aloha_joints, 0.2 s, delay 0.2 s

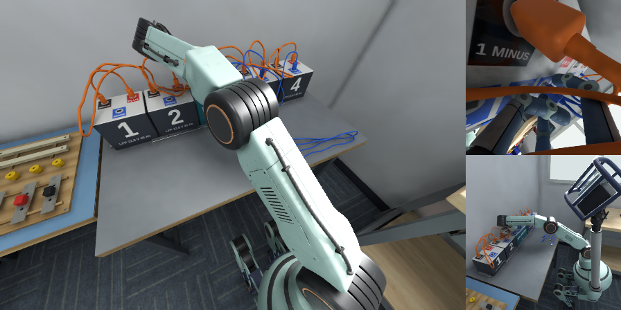R joints -18 36 42 -52 102 103, 614 -12 133, 0 -76 -64, 0 -64 76, 34, tips 0 28 102, 20 11 147, -21 11 146. Torso joints 34. Base. Camera 87 180 448, 54 -24 -81, -41 -91 0
[-0.314, 0.629, 0.741, -0.915, 1.786, 1.796, 0.24, 0.000, 0.028, 0.102, 0.020, 0.011, 0.147, -0.021, 0.011, 0.146, 0.034, 0.000, 0.000, 0.000]

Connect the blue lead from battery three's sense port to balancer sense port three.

[-0.293, 0.512, 0.864, -0.817, 1.660, 1.687, 0.23, 0.000, 0.028, 0.102, 0.020, 0.011, 0.147, -0.020, 0.011, 0.146, 0.034, 0.000, 0.000, 0.000]
